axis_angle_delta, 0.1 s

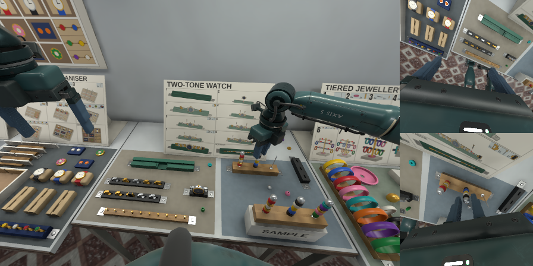R 451 -255 100, 0 0 -100, 39 -92 0, 23. L 403 259 290, 1 0 -100, 0 -100 0, 110. Base. Camera 114 -10 492, 76 -9 -64, -11 -99 0

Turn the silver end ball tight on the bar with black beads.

right position: 0.0 0.0 0.0; rotation: 0.00 0.00 1.00 26.0
left position: 0.0 0.0 0.0
base: 0.0 0.0 0.0
